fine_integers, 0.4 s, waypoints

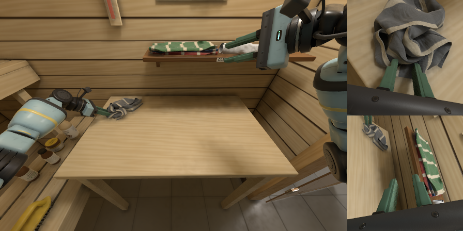R 574 -159 1177, 66 63 -40, 52 -1 85, 28. L 730 391 823, 45 -50 -74, -74 -67 0, 27. Base. Head 0 42. Camera 216 0 1262, 74 0 -67, 0 -100 0
57390,-15920,117673,13659,20334,15658,2758,73014,39095,82314,24562,-10966,9425,2725,0,0,0,-16,7323

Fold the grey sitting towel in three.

57395,-15924,117670,13660,20334,15658,2758,73017,39093,81639,24564,-10956,9423,2726,-3,0,1,-36,7321
